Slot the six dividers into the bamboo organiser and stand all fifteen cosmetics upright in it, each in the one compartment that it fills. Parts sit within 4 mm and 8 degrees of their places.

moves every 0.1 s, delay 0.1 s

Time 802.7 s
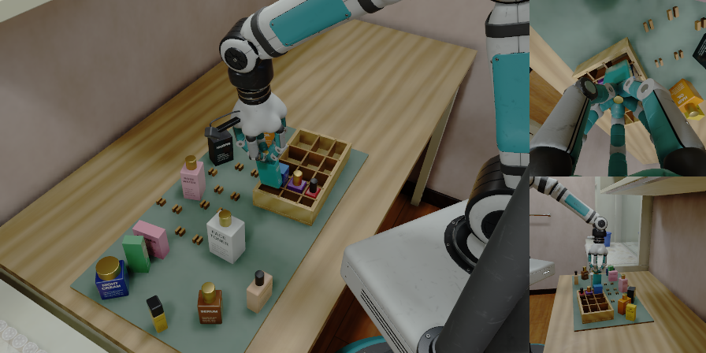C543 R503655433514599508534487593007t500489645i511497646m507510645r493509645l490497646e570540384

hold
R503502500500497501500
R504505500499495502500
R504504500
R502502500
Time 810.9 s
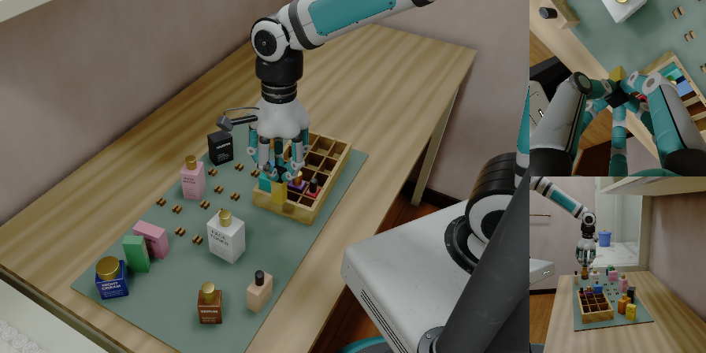C543 R511649415503599485554511583015t500483645i517494646m507513645r493513644l483494646e584537377

R529521529498494499500i465510473m492471480r507473482
R521524521499496499500
R512522512500497500500
R506516505
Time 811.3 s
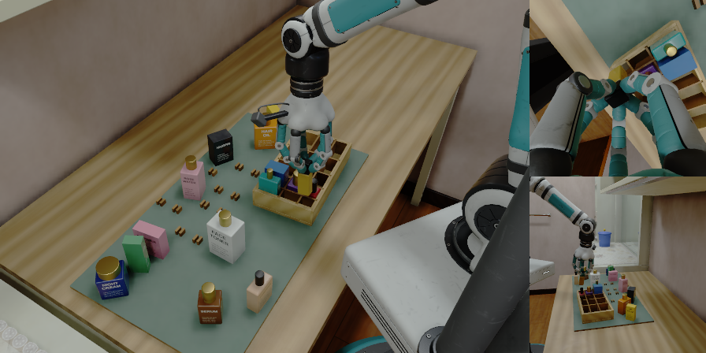C543 R523657427504598482547514587015t500483645i517494646m507513645r493513644l483494646e582537381

R502509501t500525482i465511473m493471480r506472482l535510472
hold
hold
Rm494471481r505472483
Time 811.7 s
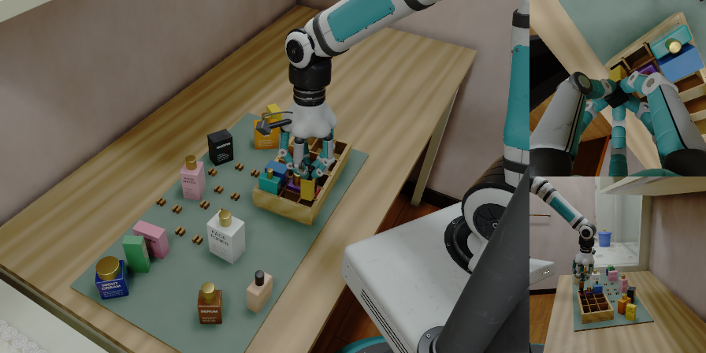C543 R524661429504598482546514588015t500483645i517494646m507513645r493513644l483494646e580538384

R501500499
R502502498
R502505498499499500500
R501505498m495471481r504472482l535511472
R501504500
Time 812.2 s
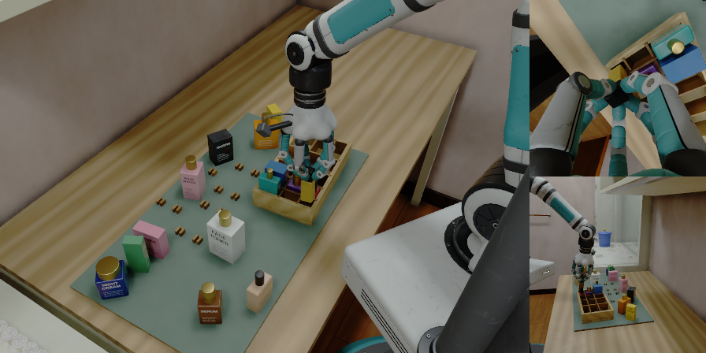C543 R525663428505598482545514588015t500483645i517494646m508513645r493513645l483494646e580538384

R500502503
R499502506
R499503504i465511472m496471482r503472483
R501504500501500501500
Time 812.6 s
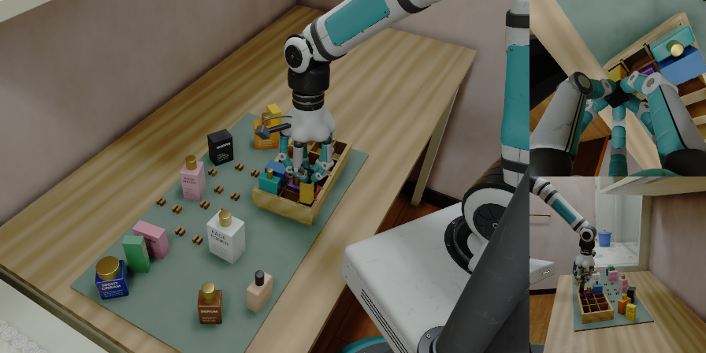C543 R524664429505598481545515588015t500483645i517494646m508513645r493513645l483494646e578539386

R503507494505500502500
R504510490509500503500
R504513490510500503500t500526481m497471482r502472483
R504514492509500503500
